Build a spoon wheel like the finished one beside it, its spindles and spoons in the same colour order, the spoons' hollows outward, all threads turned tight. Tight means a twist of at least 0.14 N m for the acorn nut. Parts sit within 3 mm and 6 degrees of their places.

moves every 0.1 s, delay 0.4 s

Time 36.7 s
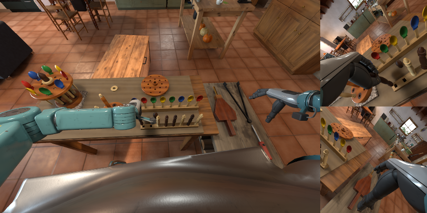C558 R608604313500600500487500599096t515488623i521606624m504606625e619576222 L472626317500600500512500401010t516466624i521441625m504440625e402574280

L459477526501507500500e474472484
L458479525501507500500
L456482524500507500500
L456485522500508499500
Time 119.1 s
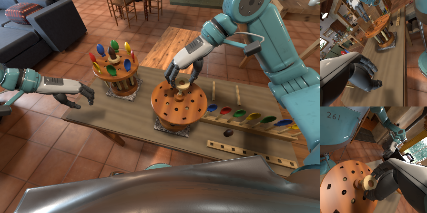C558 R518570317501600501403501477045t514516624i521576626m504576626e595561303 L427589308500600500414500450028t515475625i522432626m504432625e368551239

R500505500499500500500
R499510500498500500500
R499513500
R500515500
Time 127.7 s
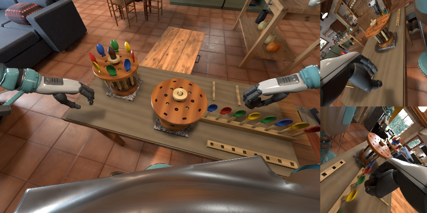C558 R587589310501600502404500527019t515527624i521562625m504560625e627569243 L427589308500600500414500450028t515475625i522432626m504432625e368551239

R497529512499500501500
R498517506
hold
hold
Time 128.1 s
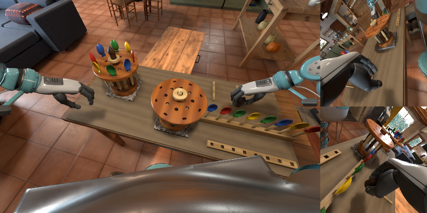C558 R586605320501600501404501527019t515527624i521562625m504560625e628568249 L427589308500600500414500450028t515475625i522432626m504432625e367551239

Rt503515496
hold
R500498500 L500498500
R500493500e500494501 L500493500e501498500
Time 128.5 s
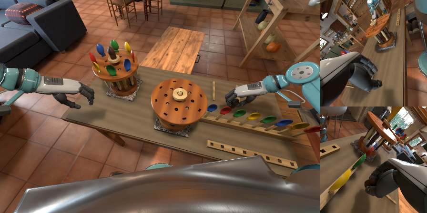C558 R586611323500600500404500527019t515527624i521562625m504560625e626570251 L427589308500600500414500450028t515475625i522432626m504432625e367551239

R500487500e499488500 L500487500e502494500
R500483500e499484500 L500483499e503488499
R500480500e499482500 L500480499e503485499
R500475500e500479500 L500476500e503484500
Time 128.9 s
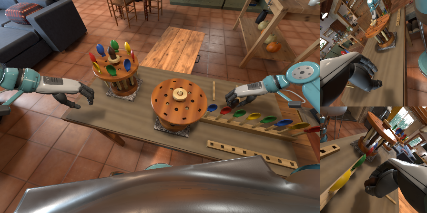C558 R586610323500600500404500527019t516527624i521562625m504559625e626570251 L427588308500600500414500450028t515475625i522432626m504432625e368551239

R500474500e500478500 L500474500e503484500
R500477500e499479500 L500477500e503483500
R500478500t500516496e499479500 L500478500e503482500
R500480500e499480499 L500480500e503482499
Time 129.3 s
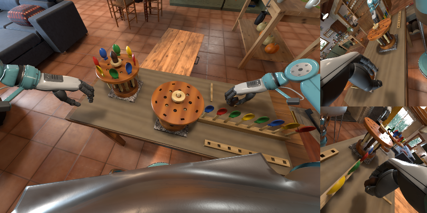C558 R585610326500600500404500527019t516527624i521562625m504559625e626571254 L427587311500600500414500450028t515475625i522432626m504432625e368554241

R500480500e499480499 L500480500e503482499
R500479500e499480500 L500479500e503482499
R500478500e499479500 L500478500e503482500
R500479500e499479500 L500479500e502482499
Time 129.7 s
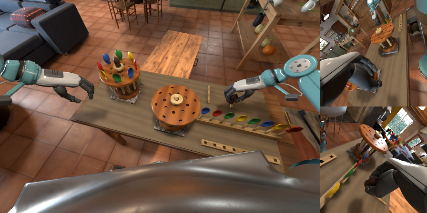C558 R585609328500600500404500527019t515527624i521562625m504559625e625571257 L427586314500600500414500450028t515475625i522432626m504432625e369556244

R500479500e499480500 L500479500e502481499
R500480500e499481500 L500480500e502482499
R500481500e499481500 L500481500e502483500
R500480500e499481500 L500481500e502483500
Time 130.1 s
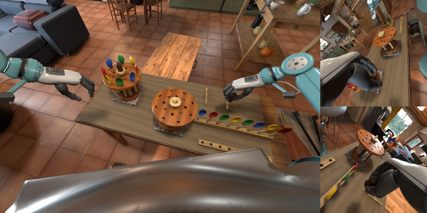C558 R585609331500600500404500527019t515527624i521562625m504559625e624572260 L426587316500600500414500450028t515475625i522432626m504432625e370558247

R500481500e499481500 L500481500e502482500
R500481500e499481500 L500481500e502482500
R500480500e499481500 L500481500e502483500
R500480501e499481500 L500481500e502483500
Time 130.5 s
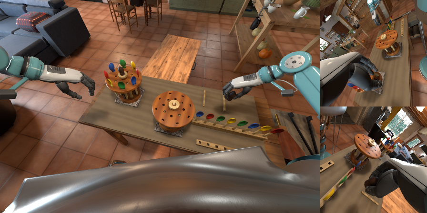C558 R584609333500600500404500527019t515527624i521562625m504559625e624572262 L426587318500600500414500450028t515475625i522432626m504432625e371559249

R500482500e499481500 L500482500e502483500
R500481500e499481500 L500481501e502483500
R500481500e499480500 L500480501e502482500
R500481500e499480500 L500480500e502482500
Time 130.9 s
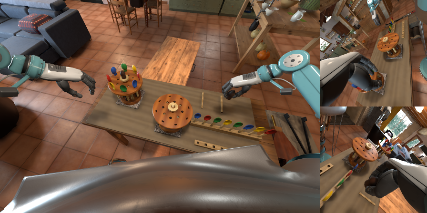C558 R584609335500600500404500527019t515527624i521562625m504559625e623572263 L426587320500600500414500450028t515475625i522432626m504432625e371560250

R500483500e499481500 L500483500e502483499
R500487500e498483500 L500488500e502486499
R500492500e499489500 L500493500e502492499
Rt502516496
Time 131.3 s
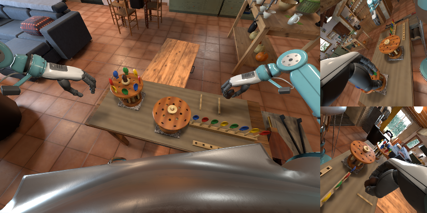C558 R584610336500600500404500527019t515527624i521562625m504559625e622573264 L426587321500600500414500450028t515475625i522432626m504432625e372561251

hold
hold
hold
L500499500
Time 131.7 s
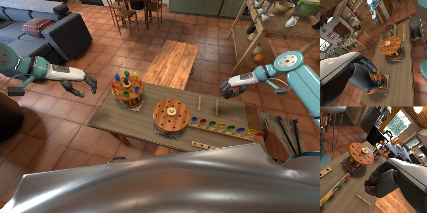C558 R584612337500600500404500527019t515527624i521562625m504559625e622572265 L426590322500600500414500450028t515475625i522432626m504432625e373562252

R496500500
R484503499500497500500
R470506497501493500500
R457508495501488500500
R449509494502483500500
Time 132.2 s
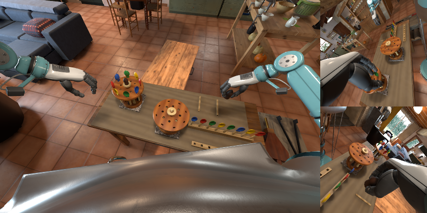C558 R584611337500600500404500527019t515527624i521562625m504559625e622572265 L426589322500600500414500450028t515475625i522432626m504432625e373561252

R446509494503481500500
R445509493503481500500
R445510493502481500500
R446510493502480500500
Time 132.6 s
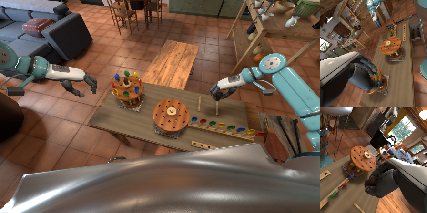C558 R570614335500600501401500514019t515527624i521562625m504559625e618576268 L426589322500600500414500450028t515475625i522432626m504432625e373561252

R446511493503479501500
R447512493503479501500
R449512493502481501500
R454511493502485501500
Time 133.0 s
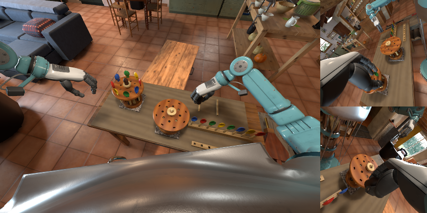C558 R546619332500600505401501485019t515527624i521562625m504559625e608583277 L426589322500600500414500450028t515475625i522432626m504432625e373561252

R466510495501490501500
R479508497501494501500
R491504498
hold
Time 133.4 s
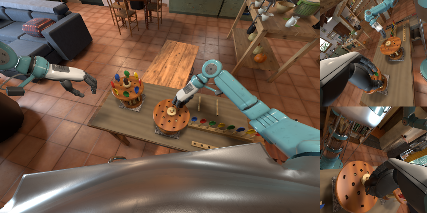C558 R524624329497600508410501457019t515527624i521562625m504559625e593588286 L426589322500600500414500450028t515475625i522432626m504432625e373561252

R500500500
hold
R500501500
R498505500
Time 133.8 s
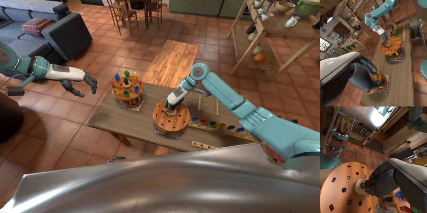C558 R516626328496599509413501451019t515527624i521562625m504559625e585590289 L426589322500600500414500450028t515475625i522432626m504432625e373561252

R497509500
R498509500
R500507500
R501505500
R501504500
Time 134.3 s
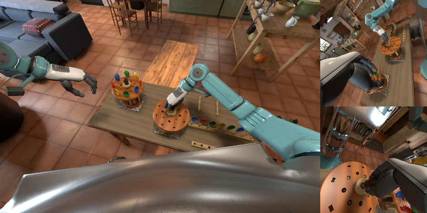C558 R516628328495599509413500451019t515527624i521562625m504559625e585590289 L426589322500600500414500450028t515475625i522432626m504432625e373561252

hold
hold
R500500501500511500500
R500500501500524500500
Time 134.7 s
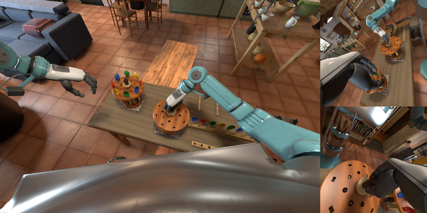C558 R515631328495599509413500451019t515527624i521562625m504559625e585591288 L426589322500600500414500450028t515475625i522432626m504432625e373561252

R500500501500538500500e510514473
R499501501500548500500t503514496
R499501501500553500500
R499500501500554500500e489521463
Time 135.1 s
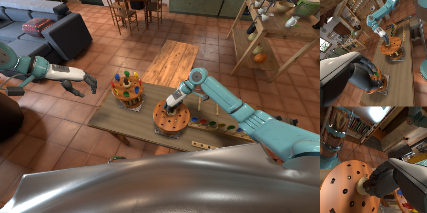C558 R515631328496600509408500460019t515527624i521563625m504559625e585592287 L426589322500600500414500450028t515475625i522432626m504432625e373561252

R499500501500554500500
R499500501500555500500
R499500501501555500500
R500500501500554500500e457514483
